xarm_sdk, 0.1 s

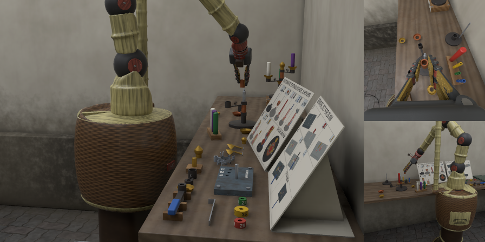R 308 514 230, -13 64 -76, 98 19 -1, 21. Camera 945 -1457 499, -42 88 -22, 90 43 -1
arm.set_servo_cartesian([307.7, 514.2, 230.4, -179.0, -40.8, 100.0])
arm.set_gripper_position(134)

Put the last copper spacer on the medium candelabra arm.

arm.set_servo_cartesian([307.1, 521.0, 227.2, -179.4, -40.9, 100.3])
arm.set_gripper_position(2)
